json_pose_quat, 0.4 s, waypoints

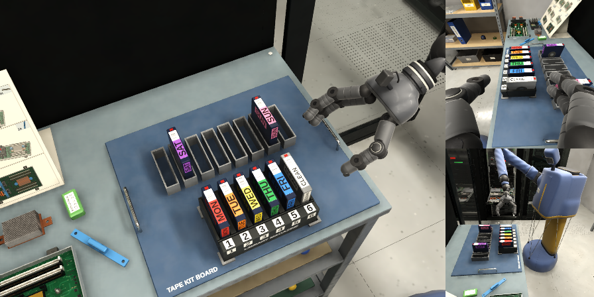R 589 234 203, 20 82 -54, 95 -29 -8, 118, tips 0 -71 176, 15 69 178, -15 69 178. Base. Camera 321 666 900, 46 -30 -84, -60 -80 -4
{"arm": {"position": [0.589, 0.234, 0.203], "rotation": [0.316, -0.715, -0.508, -0.363], "gripper": 0.118, "thumb": [0.000, -0.071, 0.176], "index": [0.015, 0.069, 0.178], "middle": [-0.015, 0.069, 0.178]}, "base": [0.000, 0.000, 0.000]}

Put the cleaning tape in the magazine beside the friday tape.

{"arm": {"position": [0.573, 0.184, 0.213], "rotation": [0.326, -0.729, -0.487, -0.354], "index": [0.015, 0.070, 0.178], "middle": [-0.015, 0.070, 0.178]}, "base": [0.000, 0.000, 0.001]}
